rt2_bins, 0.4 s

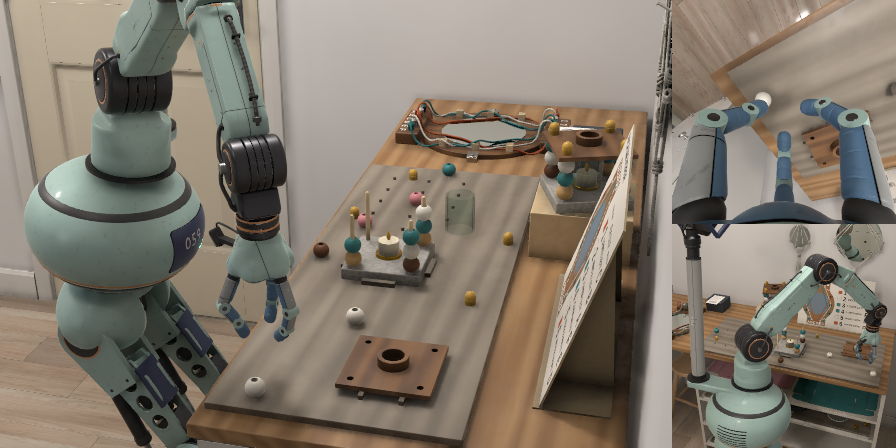R 354 -408 888, -1 1 -100, 83 56 0, 44, tips 0 -30 146, 26 15 146, -26 15 146. Base. Camera 832 -1617 1640, -26 87 -42, 96 27 -3

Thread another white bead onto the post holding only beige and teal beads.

0 125 99 107 128 127 115 176 128 128 128 128 128 128 128 128 128 128 128 128
